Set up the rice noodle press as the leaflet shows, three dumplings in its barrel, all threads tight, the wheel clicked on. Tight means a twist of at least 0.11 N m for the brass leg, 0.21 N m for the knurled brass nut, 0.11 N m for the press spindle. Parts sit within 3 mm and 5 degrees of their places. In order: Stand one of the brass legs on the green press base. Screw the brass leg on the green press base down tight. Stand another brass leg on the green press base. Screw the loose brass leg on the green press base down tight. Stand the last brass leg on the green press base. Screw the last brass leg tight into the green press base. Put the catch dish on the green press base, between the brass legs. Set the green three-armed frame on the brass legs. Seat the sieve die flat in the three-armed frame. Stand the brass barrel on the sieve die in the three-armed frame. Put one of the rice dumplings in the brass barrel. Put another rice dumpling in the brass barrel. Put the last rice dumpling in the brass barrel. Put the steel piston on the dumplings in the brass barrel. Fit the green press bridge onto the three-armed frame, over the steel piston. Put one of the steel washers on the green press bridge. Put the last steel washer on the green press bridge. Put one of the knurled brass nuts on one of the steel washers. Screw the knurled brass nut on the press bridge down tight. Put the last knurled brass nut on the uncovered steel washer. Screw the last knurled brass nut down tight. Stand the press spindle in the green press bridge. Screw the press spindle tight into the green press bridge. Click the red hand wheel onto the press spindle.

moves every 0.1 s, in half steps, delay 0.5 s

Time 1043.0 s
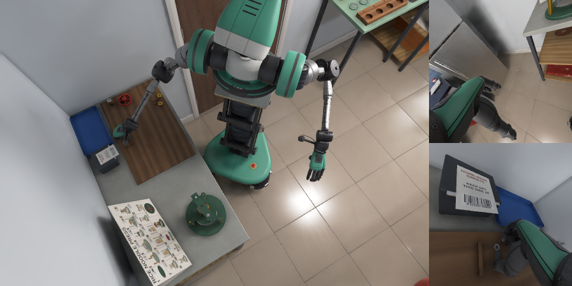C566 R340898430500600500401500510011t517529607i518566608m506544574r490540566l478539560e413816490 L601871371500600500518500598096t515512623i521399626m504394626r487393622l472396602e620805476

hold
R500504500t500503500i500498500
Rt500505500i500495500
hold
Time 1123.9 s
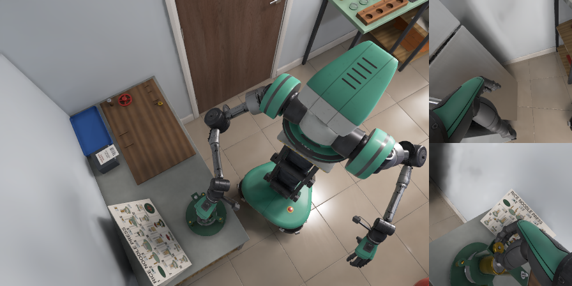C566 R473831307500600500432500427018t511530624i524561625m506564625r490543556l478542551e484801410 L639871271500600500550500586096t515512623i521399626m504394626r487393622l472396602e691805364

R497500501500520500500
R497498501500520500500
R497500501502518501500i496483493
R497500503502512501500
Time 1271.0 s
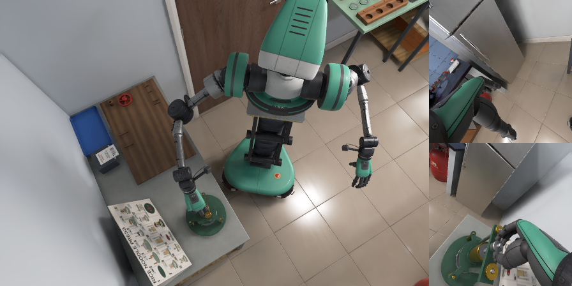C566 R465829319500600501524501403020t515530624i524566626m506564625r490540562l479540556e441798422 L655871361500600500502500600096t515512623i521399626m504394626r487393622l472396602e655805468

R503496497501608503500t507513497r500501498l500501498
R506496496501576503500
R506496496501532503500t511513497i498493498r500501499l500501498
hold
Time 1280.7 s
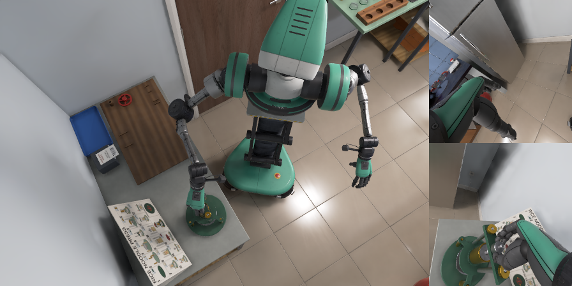C566 R466830319500600500485500401021t514529624i524564625m506565625r490540563l479539557e442799422 L655871361500600500502500600096t515512623i521399626m504394626r487393622l472396602e655805468

R498500499500520500500t505524492i498488496m500488495r500501497l500501498
R499500502502522501500t505527491i498487496m499487495l500501498
R497500501502522501500t507529489i497486495m499485494
R497500501500522500500r499501499l500501499
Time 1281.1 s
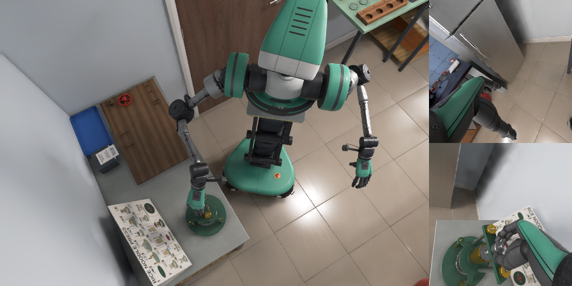C566 R466830318500600500477500403020t512529624i524563625m506565625r491540560l479540554e443800421 L655871361500600500502500600096t515512623i521399626m504394626r487393622l472396602e655805468

R497500501499520502500t509529489
R497500501500512500500
Rt511529489r500502499
R497500501500502500500
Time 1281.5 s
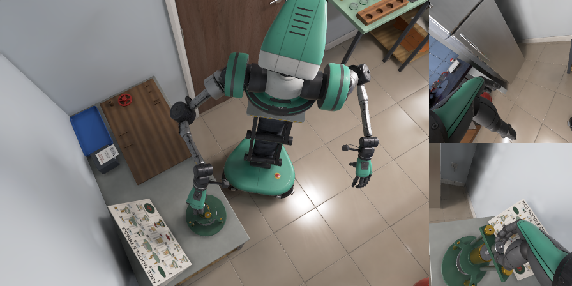C566 R466830318500600500462500407019t510530624i525562625m506565625r491541557l479541552e444801419 L655871360500600500502500600096t515512623i521399626m504394626r487393622l472396602e655805468

Rt513529489m499484493
hold
hold
R497500501500508500500
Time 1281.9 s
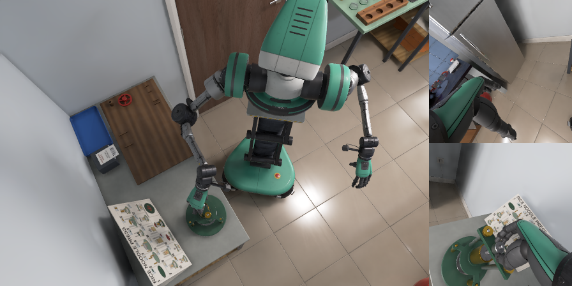C566 R466830318500600500454500411019t509530623i524562625m506565625r490543556l478542551e445802418 L655871360500600500502500600096t515512623i521399626m504394626r487393622l472396602e655805468

R497500501500514500500
R497500501500516500500t513529489i497485495
R499500502500516500500
R500500500502512501500t514529489m500486494
R500500500
R500500500500502500500t515529488
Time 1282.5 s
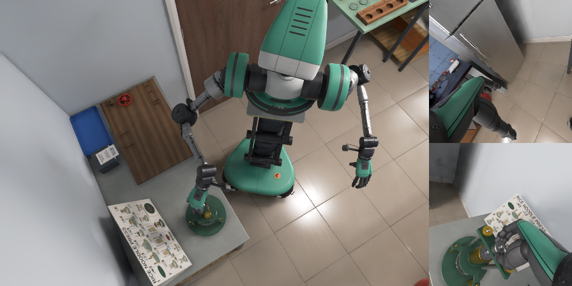C566 R466830318500600500451500413018t509530623i524562625m505564625r490543556l478542551e446802417 L655871360500600500502500600096t515512623i521399626m504394626r487393622l472396602e655805468

hold
hold
hold
R500500500500482500500t516529488i496484494
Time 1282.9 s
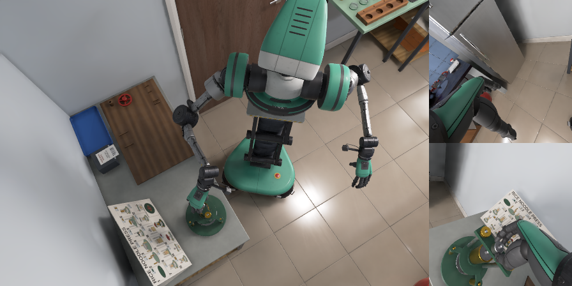C566 R466830318500600500443500418018t509530623i525562625m505564625r490543556l478542551e447803416 L655871360500600500502500600096t515512623i521399626m504394626r487393622l472396602e655805468

R500500500500466500500t513522493i497488496m500489496
R500500500500474500500t504508498i499496499m500496499
R500500500500488500500t497500500i500499500m500501500
R501500498500494500500t497499500i500500499m500502500
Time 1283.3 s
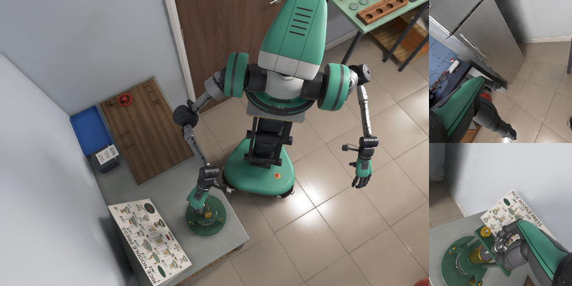C566 R466830318500600500444500417018t509530623i525562625m505564625r490543556l478542551e447803416 L655871361500600500502500600096t515512623i521399626m504394626r487393622l472396602e655805468

Rt497499500i500501500m500503500
R500502500500498500500t499499499i500502500m500503500
Rt500495499i500506500m500506500r500499501l500499501
Rt503494500i499506500m501506500r500499502l500499504
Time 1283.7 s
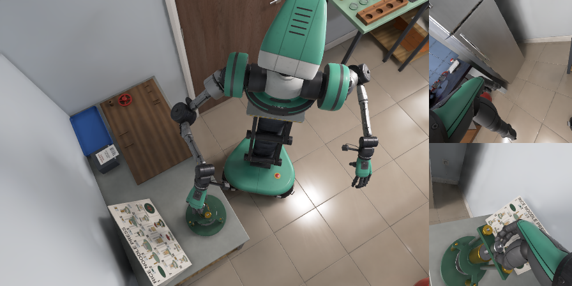C566 R466830319500600500460500408020t512529624i525564626m505564625r490543556l478542551e445802419 L654871361500600500502500600096t515512623i521399626m504394626r487393622l472396602e655805468

R500498500t504495501m501503500r500498506l500499503
Rt504499501r500499504l501499506
Rr500499507
Rt502501500r500499505
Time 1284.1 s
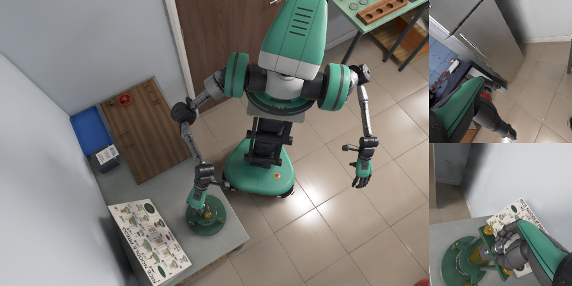C566 R466830318500600500462500408026t509526624i525566625m505568625r490543556l478541551e444801419 L655871361500600500502500600096t515512623i521399626m504394626r487393622l472396602e655805468

Rr500499503l500500502
Rr500500502
Rl500499501
hold
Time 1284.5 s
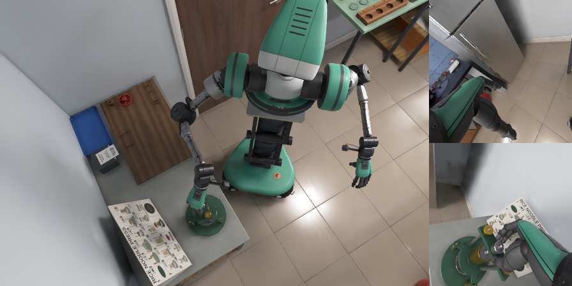C566 R466830318500600500462500408034t514522624i524571625m506571625r490541562l479540557e444801419 L655871360500600500502500600096t515512623i521399626m504394626r487393622l472396602e655805468

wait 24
Re512514498
R503500499e529538497
Re542552493
Re549556492
Re556554491
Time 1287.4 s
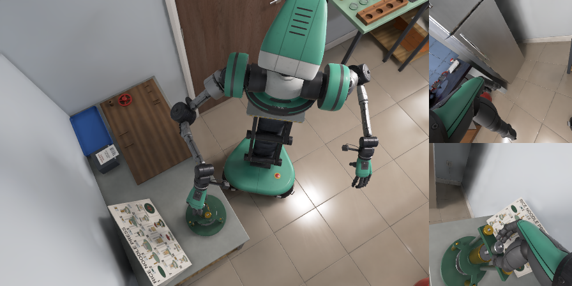C566 R466830318500600500462500408034t515522624i524571625m506571625r490540566l479539560e444801419 L655871361500600500502500600096t515512623i521399626m504394626r487393622l472396602e655805468

R502500501e561550489
R502500501e564546486
Re564538486
R501500498501500503500
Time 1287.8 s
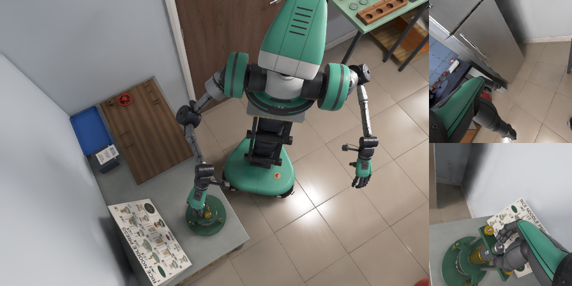C566 R466830318500600500462500408034t515522624i524571625m506571625r490540566l479539560e452811418 L655871361500600500502500600096t515512623i521399626m504394626r487393622l472396602e655805468

Re515506495
hold
hold
hold
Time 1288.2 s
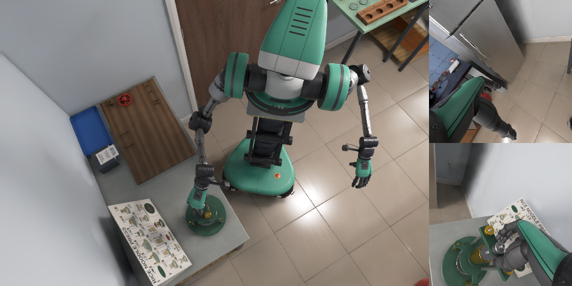C566 R466830318501600499461500408034t515522624i524571625m506571625r490540566l479539560e466821416 L655871361500600500502500600096t515512623i521399626m504394626r487393622l472396602e655805468

hold
R500486500
R499474502t500497500i500503500m501503500
R493462506500502500500t500495500i500505500m501505500
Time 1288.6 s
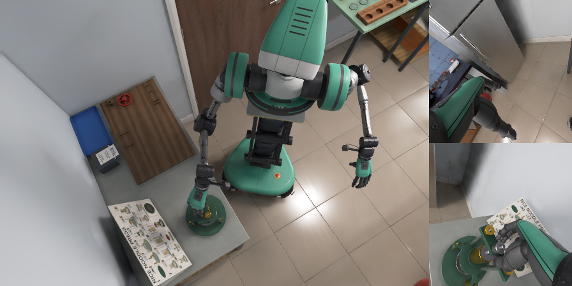C566 R466830318500600500461500408034t515522624i524571625m506571625r490540566l479539560e468822415 L655871360500600500502500600096t515512623i521399626m504394626r487393622l472396602e655805468

R486456514501504498500m500505500
R472458525501508498500
R458468539500512500500
R442486552500516500500
R431504562500520500500
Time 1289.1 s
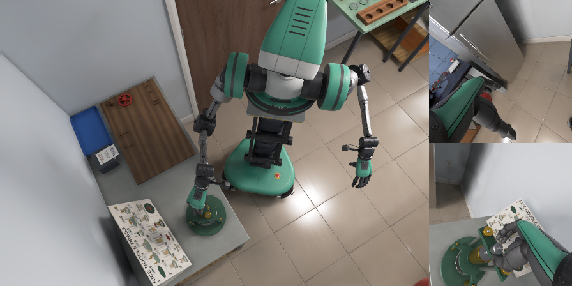C566 R466827319500600500461500408037t515521624i524572625m506572625r490540566l479539560e467821414 L655871360500600500502500600096t515512623i521399626m504394626r487393622l472396602e655805468

R427524567500522500500
R427538565500522500500
R429548561502520501500
R431554562502520501500
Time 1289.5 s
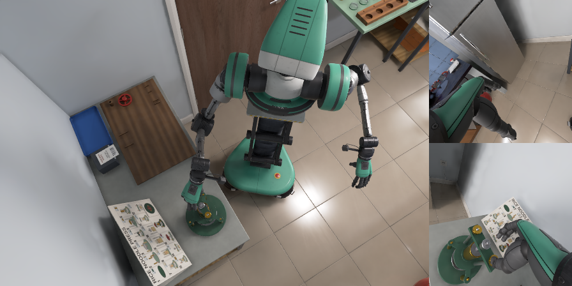C566 R458819325500600500454500411044t515518624i524576625m506576625r490540566l479539560e463820417 L655871360500600500502500600096t515512623i521399626m504394626r487393622l472396602e655805468

R432558560500520500500
R432560560500520500500
R433560561502520501500
R433560561501518503500
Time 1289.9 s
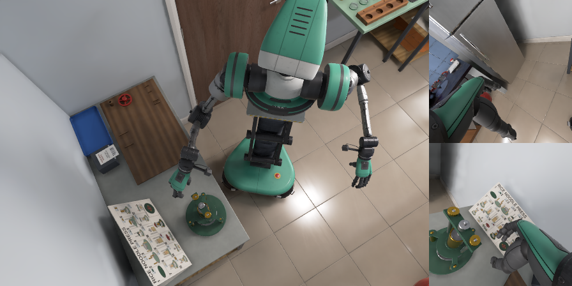C566 R442825339500600499441500420044t515518624i524576625m506576625r490540566l479539560e461824432 L655871361500600500502500600096t515512623i521399626m504394626r487393622l472396602e655805468

R434560559499518502500
R434560559500520500500
R434560559500520500500
R434560559502520501500
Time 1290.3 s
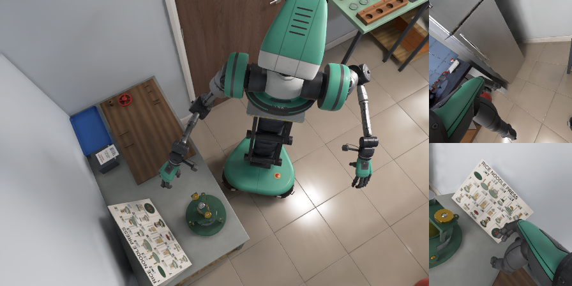C566 R427838353501600500429500429044t515518624i524576625m506576625r490540566l479539560e463827446 L655871361500600500502500600096t515512623i521399626m504394626r487393622l472396602e655805468

R440554555502518501500
R450544547499514502500
R462534534499512502500
R473524523
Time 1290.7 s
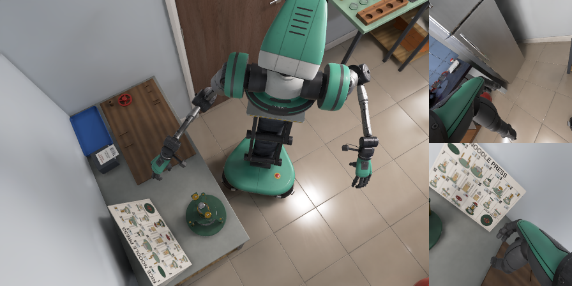C566 R413851366501600500420500440044t515518624i524576625m506576625r490540566l479539560e466828455 L655871361500600500502500600096t515512623i521399626m504394626r487393622l472396602e655805468

R486512512502504501500
hold
hold
hold
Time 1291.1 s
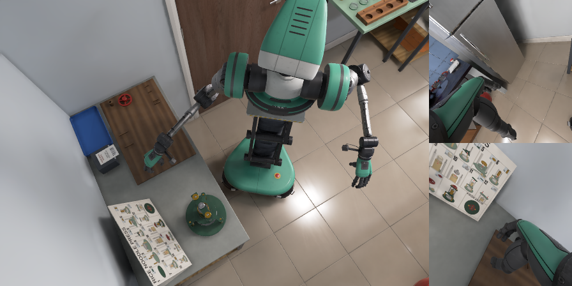C566 R400862377501600500413500451044t515518624i524576625m506576625r490540566l479539560e468829459 L655871361500600500502500600096t515512623i521399626m504394626r487393622l472396602e655805468

B500497495
B498489485
B496479472
R492504503498500499500 B495470460
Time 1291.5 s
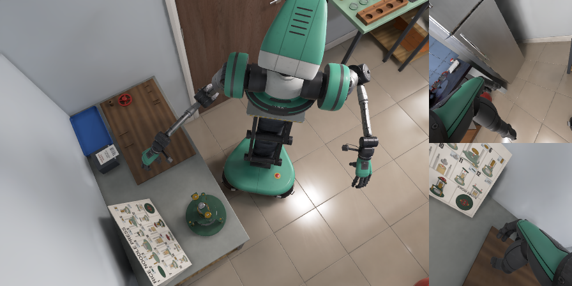C566 R398864379500600500412500453044t515518624i524576625m506577625r490540566l479539560e468829459 L655871361500600500502500600096t515512623i521399626m504394626r487393622l472396602e655805468

B494464451
B492460446
R499502502 B492459445
B493461447
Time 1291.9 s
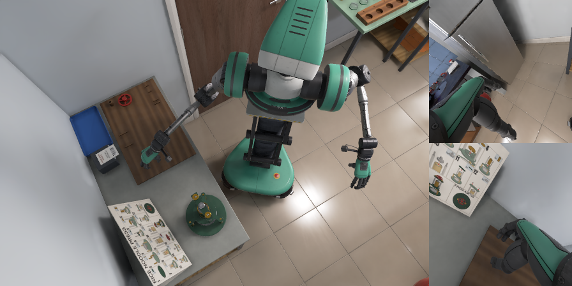C566 R394864385500600501410500456044t515518624i524576625m506577625r490540566l479539560e465829465 L650871358499600500505500600096t515512623i521399626m504394626r487393622l472396602e652805465

B493466452
B494472461
B497481474
B499491487
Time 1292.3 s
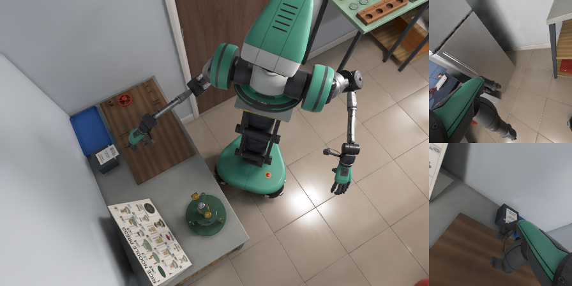C566 R371865417500600500405500470044t515518624i524576625m506577625r490540566l479539560e454829486 L621871352500600500520500598096t515512623i521399626m504394626r487393622l472396602e639805456

hold
R507494494
hold
hold
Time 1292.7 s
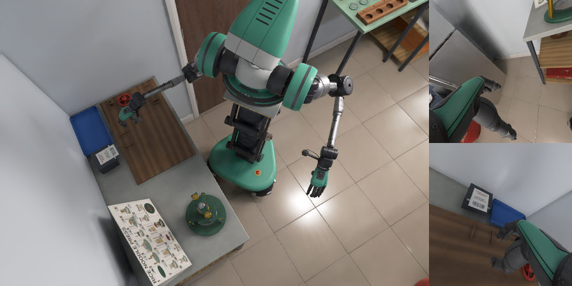C566 R357865447500600499401500483044t515518624i524576625m506577625r490540566l479539560e449829502 L596870351500600500533500595096t515512623i521399626m504394626r487393622l472396602e630805451

hold
hold
hold
hold
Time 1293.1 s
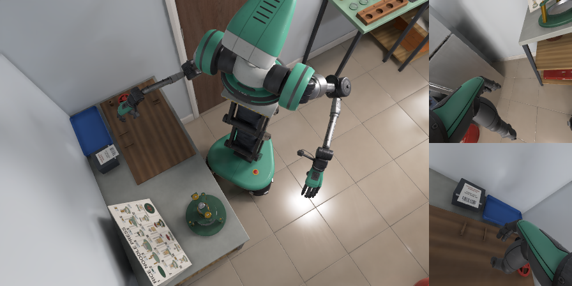C566 R357864450500600500401500484044t515518624i524576625m506577625r490540566l479539560e449829503 L594871349500600500534500594096t515512623i521399626m504394626r487393622l472396602e629805451

hold
hold
hold
hold
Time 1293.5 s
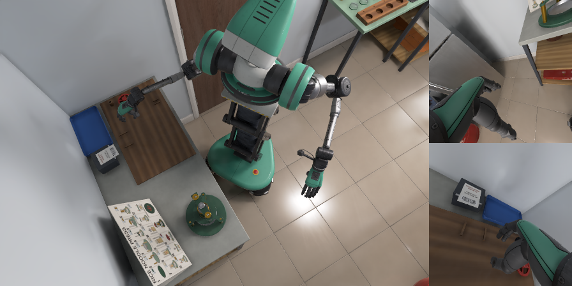C566 R357865450500600500401500484044t515518624i524576625m506577625r490540566l479539560e449829503 L594870350500600500534500594096t515512623i521399626m504394626r487393622l472396602e629805451

R495506513500504500500
R488512530500508500500
R478518547500512500500
R470522561500514500500
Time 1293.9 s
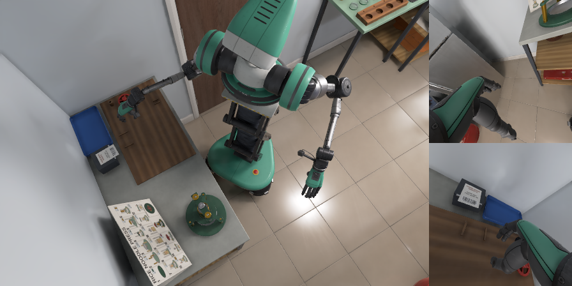C566 R357864450500600500401500484044t515518624i524576625m506577625r490540566l479539560e449829503 L594871350500600500534500594096t515512623i521399626m504394626r487393622l472396602e629805451

R463530578500518500500
R461534588500522500500
R460536592500524500500
R460536592502524501500
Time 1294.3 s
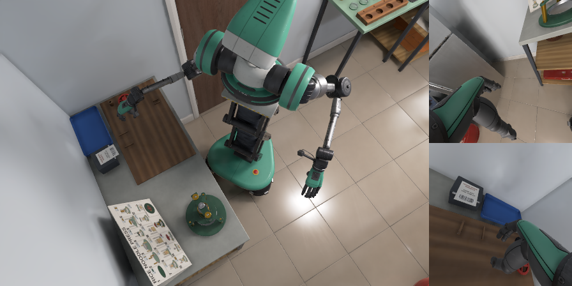C566 R355866454500600500401500488044t515518624i524576625m506577625r490540566l479539560e450829504 L594871350500600500534500594096t515512623i521399626m504394626r487393622l472396602e629805451

R458536591501522503500
R459534589501522503500
R464532581502520501500
R470528568502518501500
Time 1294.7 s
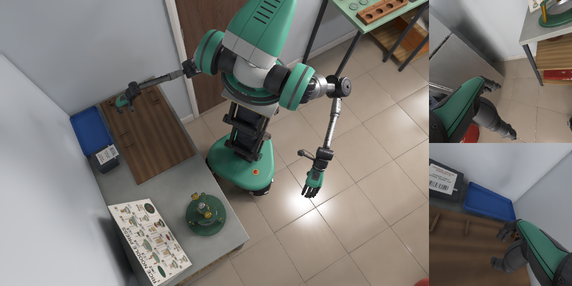C566 R347873471501600499400501503044t515518624i524576625m506577625r490540566l479539560e448828505 L594871350500600500534500594096t515512623i521399626m504394626r487393622l472396602e629805451

R477520549501514503500
R484514532501508503500
R493508517
R498500504500502500500
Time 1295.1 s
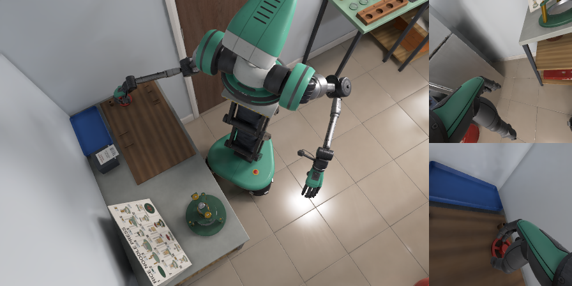C566 R338881491501600500402501519044t515518624i524576625m506577625r490540566l479539560e444825505 L594871350500600500534500594096t515512623i521399626m504394626r487393622l472396602e629805451

hold
hold
hold
hold
